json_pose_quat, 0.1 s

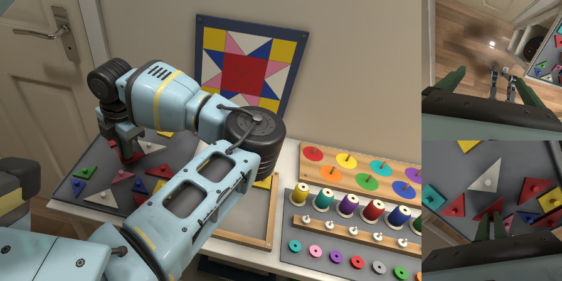R 487 -133 45, -1 2 -100, -51 -86 -1, 11. L 421 223 241, 0 0 -100, 0 -100 0, 110. Camera 29 -382 579, 71 6 -70, 14 -99 6
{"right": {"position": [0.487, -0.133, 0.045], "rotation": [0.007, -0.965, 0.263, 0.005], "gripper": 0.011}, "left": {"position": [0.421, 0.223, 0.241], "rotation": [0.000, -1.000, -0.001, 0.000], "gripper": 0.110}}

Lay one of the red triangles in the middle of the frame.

{"right": {"position": [0.486, -0.140, 0.061], "gripper": 0.000}, "left": {"rotation": [0.000, -1.000, 0.000, 0.000]}}
